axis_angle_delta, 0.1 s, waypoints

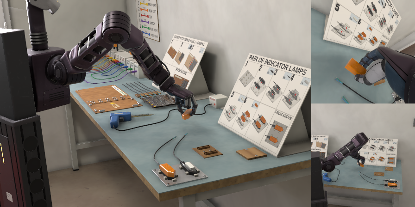R 359 -469 91, 8 -8 -99, 48 -87 11, 21, tips 13 21 104, 20 55 105, 5 54 105, -8 33 50, -18 33 45. Base. Camera -879 -1715 615, 63 73 -26, 74 -67 -7

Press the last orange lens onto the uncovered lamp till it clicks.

position: -8.8 -8.2 1.0; rotation: -0.47 0.04 0.88 14.3; gripper: 0.7; thumb: 0.2 1.8 -0.6; index: 0.0 -0.8 -0.3; middle: -0.1 -0.9 -0.3; ring: 0.0 0.1 -0.2; little: 0.0 0.1 -0.1
base: 0.0 0.0 0.0
